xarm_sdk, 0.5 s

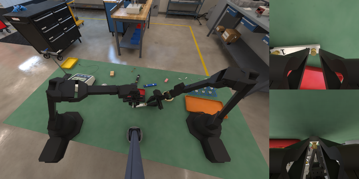R 224 -101 867, -12 82 -57, -99 -15 -1, 19. L 208 5 881, 1 1 -100, -2 100 1, 21. Head 0 55. Camera -88 0 1508, 57 0 -82, 0 -100 0
right.set_servo_cartesian([224.1, -101.1, 866.6, -179.3, 55.5, -80.8])
right.set_gripper_position(248)
left.set_servo_cartesian([208.4, 5.2, 881.1, 179.2, 0.4, -178.7])
left.set_gripper_position(268)
head.move(0.0, 55.0)

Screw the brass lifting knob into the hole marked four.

right.set_servo_cartesian([224.1, -100.9, 866.6, -179.4, 55.5, -80.7])
right.set_gripper_position(118)
left.set_servo_cartesian([208.5, 4.0, 881.0, 180.1, 0.5, -114.6])
left.set_gripper_position(267)
